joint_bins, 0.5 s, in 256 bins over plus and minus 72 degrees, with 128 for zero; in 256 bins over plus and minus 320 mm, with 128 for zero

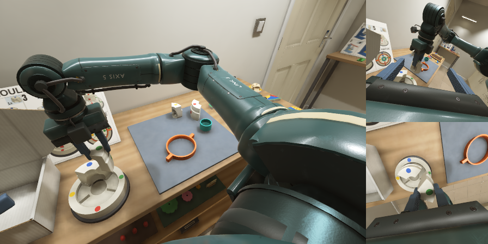R joints 93 27 -85 98 -87 102 87, 443 -96 190, -3 -10 -99, -26 -96 10, 34. L joints 17 25 -6 127 -84 67 -25, 390 61 278, 18 -98 -7, -96 -19 18, 110. Torso joints 436. Base. Camera 90 -59 514, 55 -54 -63, -70 -71 0

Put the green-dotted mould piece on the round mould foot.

127 127 128 127 127 127 130 62 128 128 128 128 128 128 128 255 128 128 128 128
